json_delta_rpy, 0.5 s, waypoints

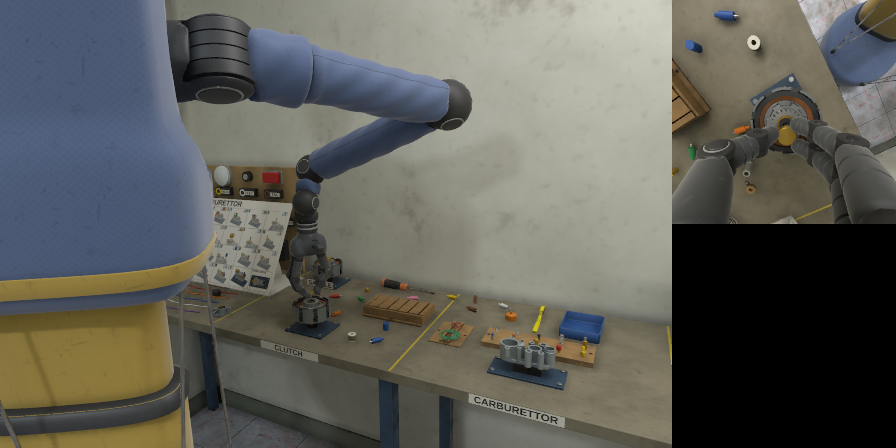R 511 -390 124, 1 0 -100, -34 94 -1, 15, tips 0 -18 177, 15 17 177, -15 21 178. Base. Camera -862 -371 632, 97 -7 -22, -8 -100 -4

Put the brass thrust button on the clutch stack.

{"arm": {"position": {"x": -4.5, "y": -2.5, "z": -12.0}, "rotation": {"roll": 0.0, "pitch": 0.1, "yaw": 0.0}, "grip": 0.00, "thumb": {"thumb_x": 0.0, "thumb_y": 8.1, "thumb_z": -3.0}, "index": {"index_x": 0.0, "index_y": -5.6, "index_z": -1.6}, "middle": {"middle_x": 0.0, "middle_y": -7.0, "middle_z": -2.0}}, "base": {"forward": 0.0, "left": 0.1, "turn_left": 0.0}}
